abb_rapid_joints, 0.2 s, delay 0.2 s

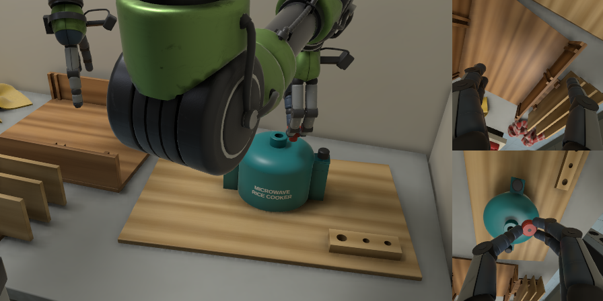R joints 32 -4 105 21 -72 143, 431 -407 977, -9 0 -100, -99 -6 9, 15, tips 0 -15 144, 12 16 146, -12 17 146. L joints -21 42 40 18 -112 29, 601 -12 986, 8 -2 -100, -99 -11 -7, 126, tips 0 75 145, 12 -74 147, -12 -74 147. Torso joints 816. Base. Camera -244 -228 1340, 85 -8 -52, -7 -100 3
T_ROB_R: MoveAbsJ [32.4,-4.4,104.9,21.0,-72.3,142.5], vmax, fine, tool0;
T_ROB_R: g_MoveTo 14.9;
T_ROB_R: Set_thumb [0.0,-15.5,144.1];
T_ROB_R: Set_index [11.5,16.1,146.5];
T_ROB_R: Set_middle [-11.5,16.9,146.3];
T_ROB_L: MoveAbsJ [-21.0,41.8,39.7,18.2,-112.3,29.1], vmax, fine, tool0;
T_ROB_L: g_MoveTo 126.1;
T_ROB_L: Set_thumb [0.0,75.2,145.4];
T_ROB_L: Set_index [11.5,-74.1,146.5];
T_ROB_L: Set_middle [-11.5,-74.1,146.5];
Set_torso [815.8];
Set_base [0.0,0.0,0.0];

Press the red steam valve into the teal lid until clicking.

T_ROB_R: MoveAbsJ [27.4,-1.6,101.5,18.9,-69.7,147.2], vmax, fine, tool0;
T_ROB_R: g_MoveTo 0.2;
T_ROB_R: Set_thumb [0.0,10.3,130.5];
T_ROB_R: Set_index [11.5,-6.2,136.7];
T_ROB_R: Set_middle [-11.5,-6.0,136.3];
T_ROB_L: MoveAbsJ [-21.0,41.7,40.0,18.2,-112.5,29.2], vmax, fine, tool0;
